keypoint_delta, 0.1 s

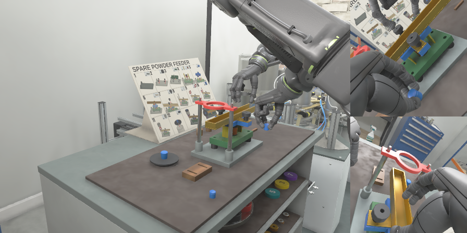R 220 217 912, -8 97 -23, -90 -17 -41, 41, tips 13 13 104, 20 66 106, 5 66 106, -8 34 55, -18 33 50. L 255 256 775, -4 100 4, 64 6 -76, 6, tips 12 -30 104, 20 -49 105, 4 -48 106, -9 -36 47, -18 -35 43. Base. Camera 397, 0 29 96, 100 0 0

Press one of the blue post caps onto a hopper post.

R497497482501503527513507505t500499500i500500500m500501500r500500500l500500501 L500500500497500504504500496t502487495i498508497m500504498r500501500l500500500 B500500500
